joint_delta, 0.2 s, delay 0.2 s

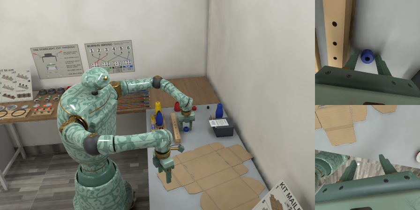R joints 124 37 -109 62 -109 112 -61, 639 -320 181, 1 1 -100, 73 -68 0, 66. L joints 103 44 -100 81 120 -95 -1, 595 290 15, -1 0 -100, 92 40 -1, 49. Torso joints 210. Base. Camera 941 -1133 1045, -31 81 -49, 94 32 -6

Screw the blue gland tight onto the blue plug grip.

L502500500500503497501451 B500500500
